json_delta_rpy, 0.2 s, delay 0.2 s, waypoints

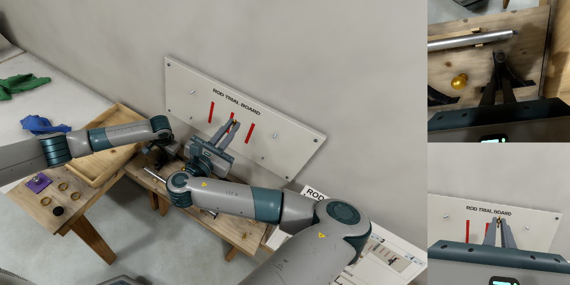R 675 -177 417, 99 -14 0, -14 -99 0, 12. L 709 68 22, 19 -1 -98, 14 99 1, 17. Base. Camera 180 -244 951, 60 14 -79, 39 -91 14

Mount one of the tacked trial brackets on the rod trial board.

{"right": {"position": {"x": 0.2, "y": -0.7, "z": -0.4}, "rotation": {"roll": 0.2, "pitch": 0.3, "yaw": 0.4}, "grip": 0.05}, "left": {"position": {"x": -4.2, "y": 0.4, "z": -0.3}, "rotation": {"roll": -2.0, "pitch": -11.3, "yaw": 0.2}}, "base": {"forward": -0.5, "left": -0.1, "turn_left": 0.0}}
